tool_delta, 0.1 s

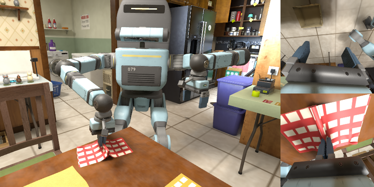R -156 420 645, -8 100 -4, -89 -9 -46, 2. L 253 262 741, 0 100 0, -44 0 90, 94. Camera 1192, 1 30 95, 100 -2 0

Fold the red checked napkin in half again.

R500512468482500500502 L500500500
